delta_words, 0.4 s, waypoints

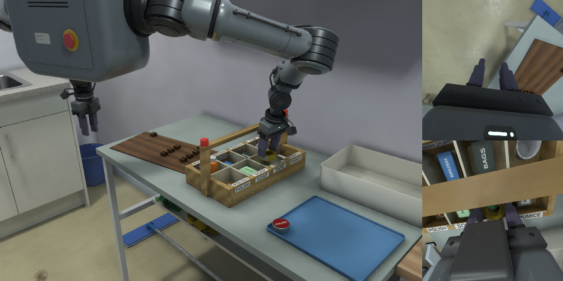R 182 564 1189, -13 98 15, 75 0 66, 50. L -473 520 1314, 0 100 0, 51 1 86, 34. Base. Camera 666, -1 40 92, 100 3 0

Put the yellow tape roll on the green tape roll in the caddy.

R left 4 down 40 away 2 close 8 L right 0 B500500500
